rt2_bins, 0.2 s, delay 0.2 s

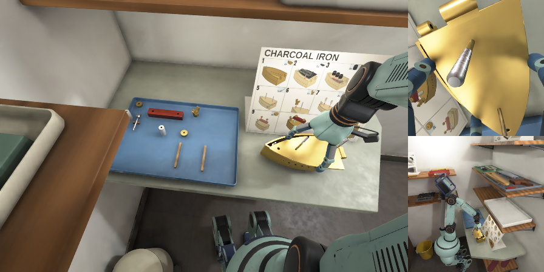R 271 -156 110, 4 -3 -100, -46 89 -4, 122, tips 0 -66 149, 68 39 145, -55 32 151. Base. Head -7 59. Camera 48 202 597, 51 -6 -86, -11 -99 0

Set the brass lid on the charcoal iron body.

0 138 126 125 128 128 128 62 128 128 128 128 128 128 128 128 128 128 128 128 128 128
